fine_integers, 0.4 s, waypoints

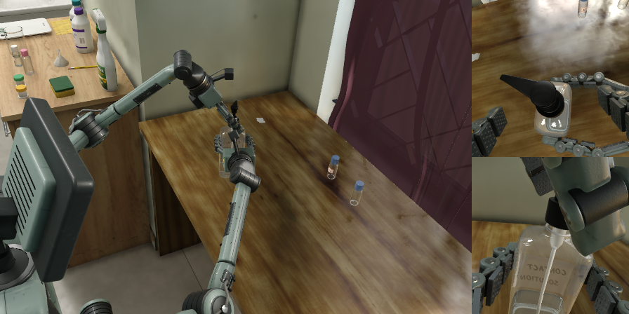R 685 358 138, 32 92 -21, 94 -33 0, 75. L 680 363 206, 59 -3 -81, -4 -100 1, 106. Camera 184 -578 917, 38 68 -62, 89 -44 5
68457,35819,13825,-16306,-11577,-13212,7485,68002,36251,20620,29688,-495,9669,10594

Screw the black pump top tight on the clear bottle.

68461,35805,13823,-16286,-11574,-13225,6553,68515,36186,20694,31263,-582,2874,10593
